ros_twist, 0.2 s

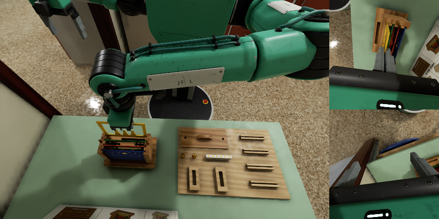R 345 -388 336, 0 0 -100, 0 100 0, 110. L 588 -82 234, 1 -4 -100, 98 21 0, 2. Base. Camera 768 82 656, -51 -15 -85, -25 97 -2

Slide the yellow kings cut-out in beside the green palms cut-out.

right_twist: {linear: {x: 0.000, y: 0.000, z: 0.000}, angular: {x: 0.00, y: 0.00, z: 0.00}}
right_gripper: {position: 0.110}
left_twist: {linear: {x: 0.007, y: -0.018, z: -0.060}, angular: {x: 0.13, y: 0.02, z: 0.00}}
left_gripper: {position: 0.000}
cmd_vel: {linear: {x: 0.000, y: 0.000}, angular: {z: 0.00}}
